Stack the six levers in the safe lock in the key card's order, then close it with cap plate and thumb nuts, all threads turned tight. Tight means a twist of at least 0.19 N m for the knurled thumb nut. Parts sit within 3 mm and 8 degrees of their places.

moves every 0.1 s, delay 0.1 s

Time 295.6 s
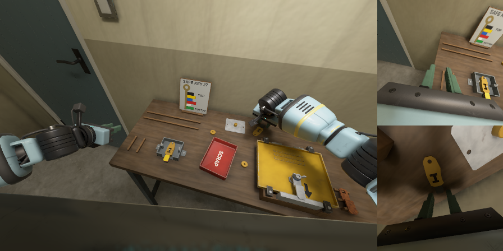C549 R595639373530591530430500572031e603575285 L428611346521560577596500474025e359563254

R501507501
hold
hold
R500501500500500501469
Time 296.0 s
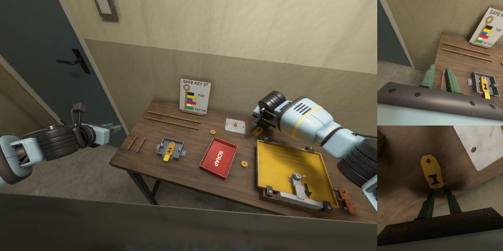C549 R596640374530590530430500572031e603576286 L428611346521560577596500474025e359563255

hold
R499501501500500500500
hold
hold
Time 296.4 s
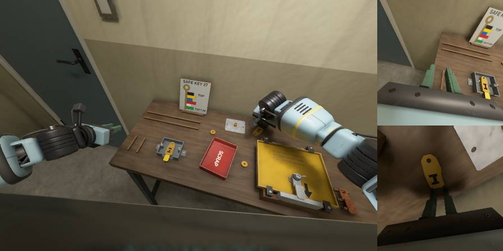C549 R596640374530591530430500572019e603576286 L428611346521560577596500474025e359563255

hold
R500495500
R500488500
R501482501
R500482500
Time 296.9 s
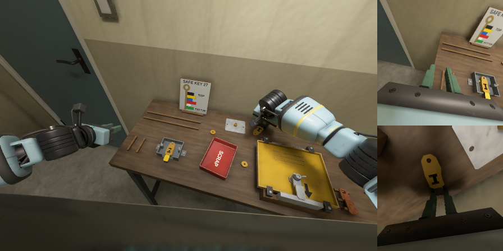C549 R596637374530591530430499572019e604574285 L428611346521560577596500474025e359563254

R500486500
R500491500
R500495500
hold
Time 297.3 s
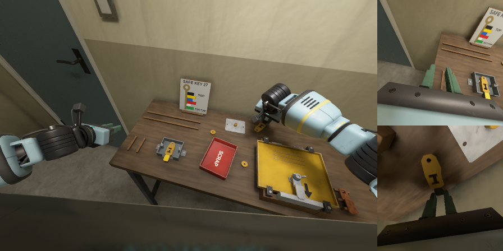C549 R596631374530591530430499572019e605572286 L428611346521560577596500474025e359563254

R500500500
hold
R499499500500499500500
R495491498500496500500
R491482497500492500500
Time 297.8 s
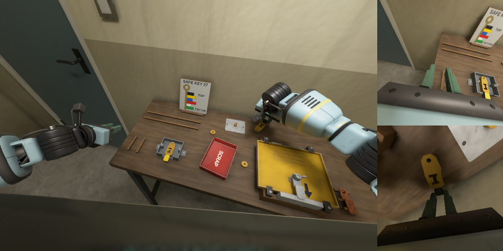C549 R595631374530591530429500571019e606572285 L428611346521560577596500474025e359563254

R485473495500487500500
R481470493499484500500
R478476493499482500500
R477485493500481501500
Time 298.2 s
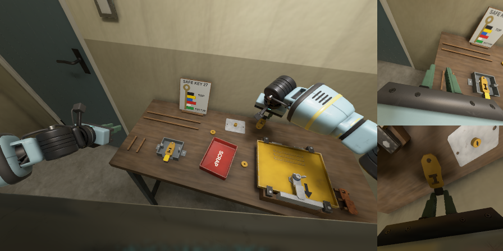C549 R588619371523590536416500555019e611568283 L428611346521560577596500474025e359563255

R478494492500481501500
R478499492500481500500
R477501492500481500500
R477501492500481500500
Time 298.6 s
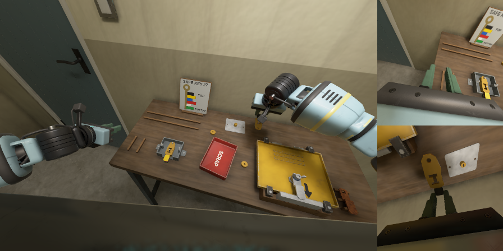C549 R578616368512590541404500528019e614568281 L428611346521560577596500474025e359563255

R478501492500481500500
R478501492500481501500
R477501491499481501500
R477501491499482500500
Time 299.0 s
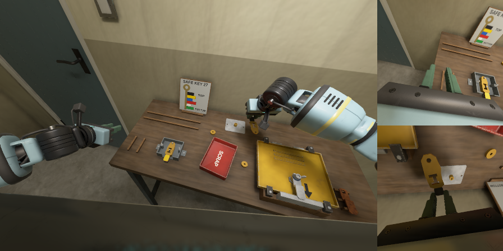C549 R568617365499590543400500499019e615568280 L428611346521560577596500474025e359563255

R477501491500482500500
R477501491500481500500
R478501491500481500500e499497501
R478501491500481501500
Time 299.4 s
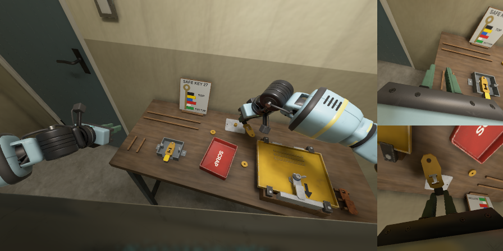C549 R558617361487591540405500470019e615568280 L428611346521560577596500474025e359563255

R478500490500481501500
R477502489500481500500
R477501490500481500500
R478501491500481500500
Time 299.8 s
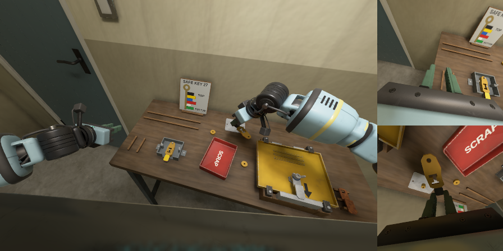C549 R548618357476590535417500444019e613569281 L428611346521560577596500474025e359563255

R479500490500482500500
R479500489499482500500
R480501488499481500500
R481501488500481500500
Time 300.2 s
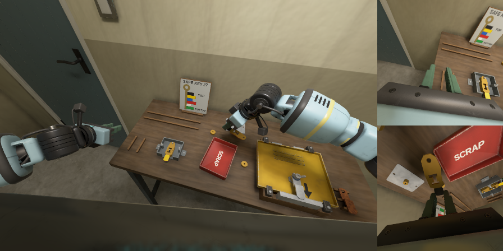C549 R538618352467591526437500422019e610569283 L428611346521560577596500474025e359563255

R482501487500481500500
R483500485500481500500
R485500485500482500500
R486500484500482500500
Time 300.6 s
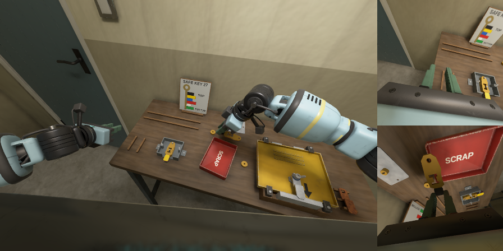C549 R530619346461591516462500408019e608570285 L428611346521560577596500474025e359563255

R486501483500481500500
R487501483500481500500
R487501483499481500500
R487500483499481500500
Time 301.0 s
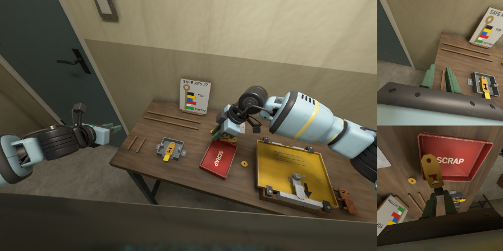C549 R524619339458591504490500401019e605570287 L428611346521560577596500474025e359563255

R487500483500481500500
R487501483500481500500
R487501483500482500500
R488500483500482500500
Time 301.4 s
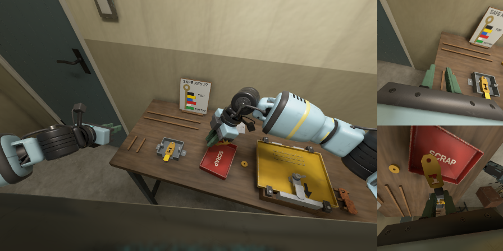C549 R518620331459591492519500402019e601571289 L428611346521560577596500474025e359563255

R488500484500481500500
R488501484500481500500
R488501483500481500500
R488500483500481500500
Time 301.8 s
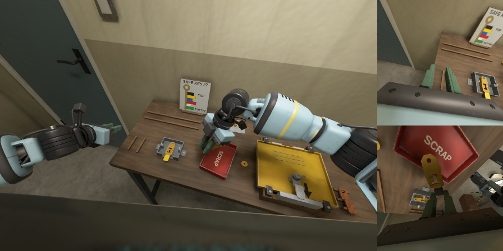C549 R513620324463591481547500411019e596571291 L428611346521560577596500474025e359563255

R488500484499481500500
R488501484499482500500
R488502483500482500500
R489503484500481500500
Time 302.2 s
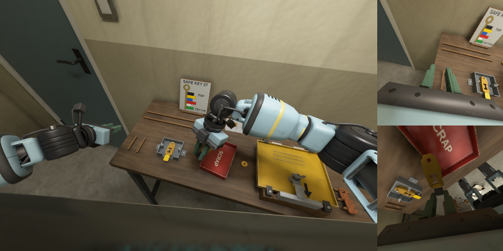C549 R507620316470591470570499428019e589572294 L428611346521560577596500474025e359563255

R489509484500481500500
R488516484500481500500
R489523484500481500500
R489527485500482500500
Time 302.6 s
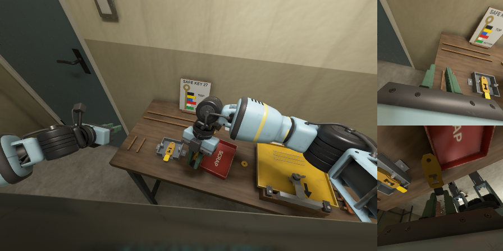C549 R502626309480591463588499452019e581575296 L428611346521560577596500474025e359563255

R491528487500485500500
R493526490501489500500
R496520495501494500500
R499515498
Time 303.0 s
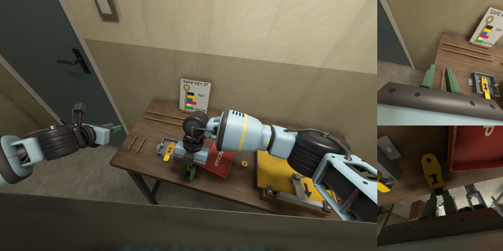C549 R498637304488591459596499471019e574579295 L428611346521560577596500474025e359563255

R500508500
hold
hold
hold
R501500500500500500510
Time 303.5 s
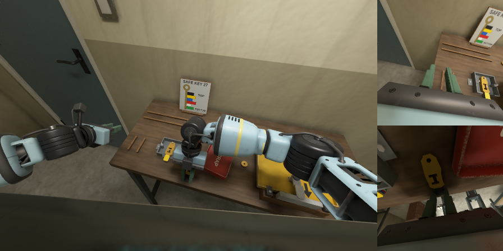C549 R498640304489591460596499472019e574580294 L428611346521560577596500474025e359563255

R501500500500500500507
hold
hold
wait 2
R502492508 L509502495500500500511
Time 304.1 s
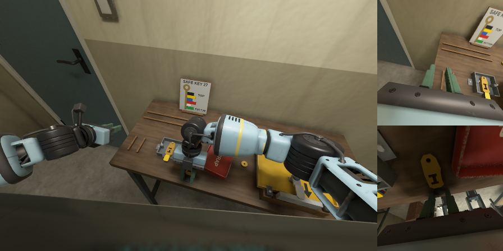C549 R499640304489591460596499472026e574580294 L428611346521560577596500474025e359563255

R505483516501500500500 L519505489
R509477519507500500500 L530507483501500500500
R512474518514501498500 L537510479
R514473517517501498500 L542511476501501500500
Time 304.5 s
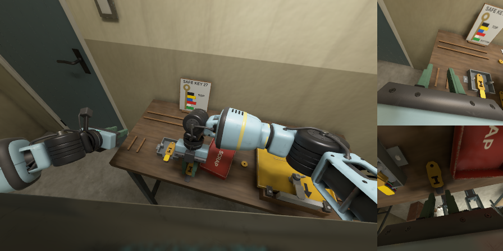C549 R502633310489594467596501471026e578573296 L438614341521559578596500474036e363571258

R514474515518501498500 L543511475502501500500
R514475514519501497500 L543511475
R514474514519501497500 L543511475501501499500
R514474514518501498500 L544511475
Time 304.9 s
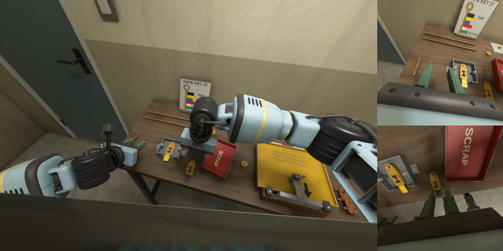C549 R508621317493600495595505471026e586564298 L457619330522557579596500472036e373587263

R514473514518502498500 L544511475501500500500
R514473514519502498500 L543511475501500500500
R514473514519501497500 L543511475501501500500
R514473514518501497500 L542511476501501500500
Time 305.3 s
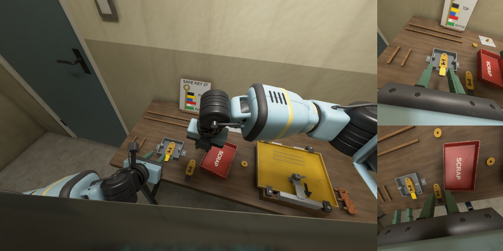C549 R514609323496597523595511471026e592556297 L476624318523556579596500472036e390603265

R514472514519501498500 L541511476
R514472514519501498500 L537510479501500500500
R514472514518502497500e509481498 L531507483502501499500
R514471514518502497500 L521505488
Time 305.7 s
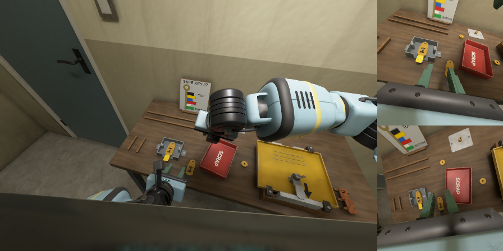C549 R520596329500587550595516473026e597548296 L494628309524555580596501471036e406614264

R513471513519501497500 L513504492
R512474511517501498500 L507502496
R510479509513501498500
R507485507510501499500
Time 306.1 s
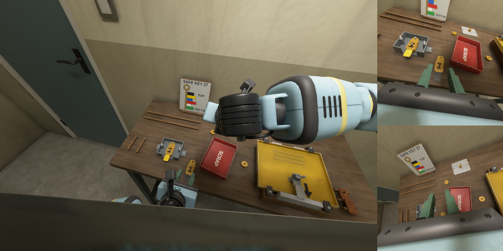C549 R526584334504571571595519475026e600542294 L499629306525554581596500471036e410616263

R504490505507501499500
R502495502
hold
R500500500
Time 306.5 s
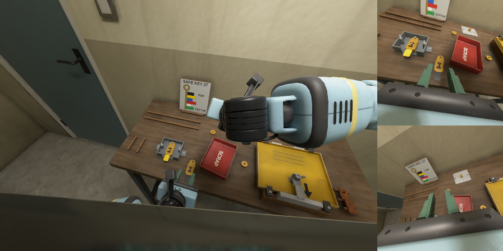C549 R528580336506564576595519476026e601541294 L499629306525554580596500471036e409616263

hold
L500501500500500500494
L501507502
L502515505
L502519505
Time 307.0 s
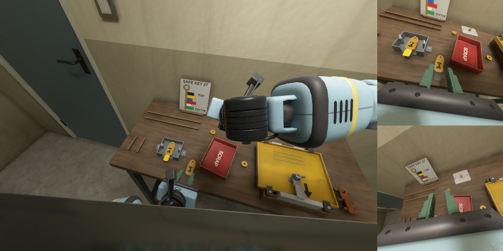C549 R528580336506564576595519476026e601541294 L499631306525554580596500471030e409616262

L502519505
L501515503e500499502
L501510502
L500505501
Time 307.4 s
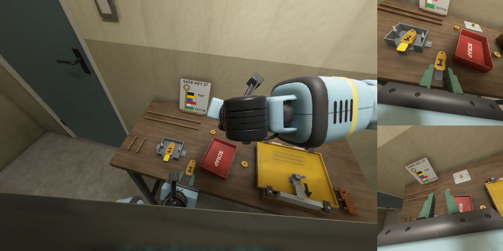C549 R528580336506564576595519476026e601541294 L500639308525554581596500471030e409616262

L500502500499500500500
hold
L500501500500500500469
hold
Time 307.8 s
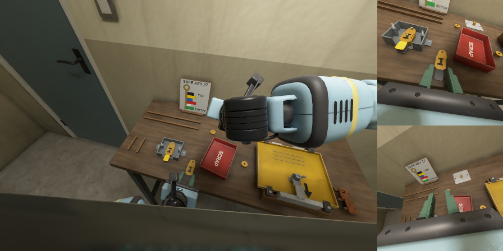C549 R528580336506564576595519476026e601541294 L500639308525554580596500471030e409616262

L499501500
hold
hold
hold
L500495500
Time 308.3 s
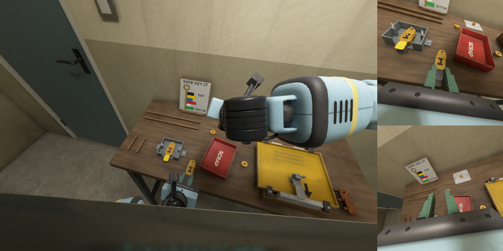C549 R528580336506564576595519476026e601541294 L500639308525554580596500470018e409616262

L500488500
L500482501
L500482500
L500486500
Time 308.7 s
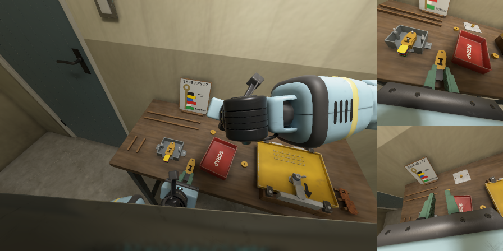C549 R528580336506564576595519476026e601541294 L500634308525554580596500471018e410615264

L500491500
L500495500
hold
hold
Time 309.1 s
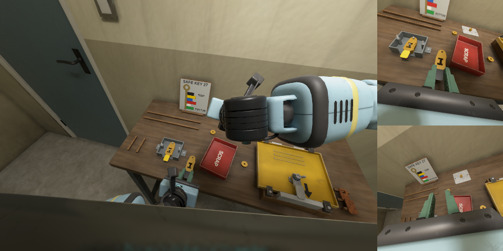C549 R528580336506564576595519476026e601541294 L500631308525554580596500471018e410615265

hold
L495493505
L489487511
L480487519
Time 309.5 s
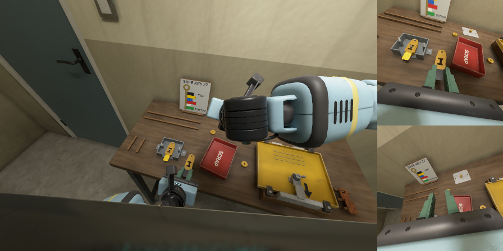C549 R528580336506564576595519476026e601541294 L497628310525554580596500471018e408614266

L472491526
L467497530501499500500
L467502530
L473507525
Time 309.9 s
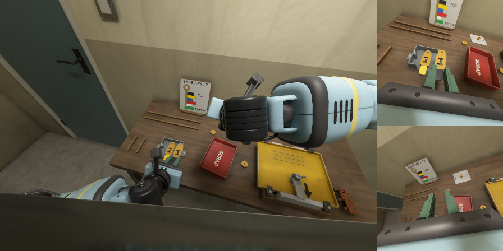C549 R528580336506564576595519476026e601541294 L484626323524554581596500471018e395605268

L479510518
L488511511
L496511504
L499507500
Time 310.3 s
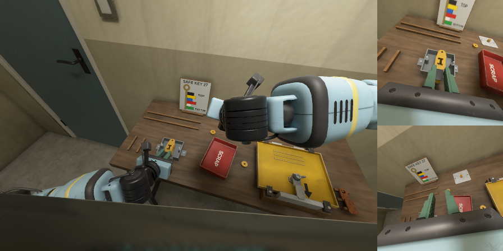C549 R528580336506564576595519476026e601541294 L478631328524554581596500471018e389602267

hold
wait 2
L501501500
L501502500
L500504500
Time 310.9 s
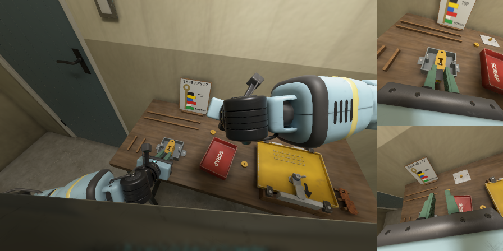C549 R528580336506564576595519476026e601541294 L478631328524554581596500471018e390602267

L500505500
L500505500
L500504500
L500503500
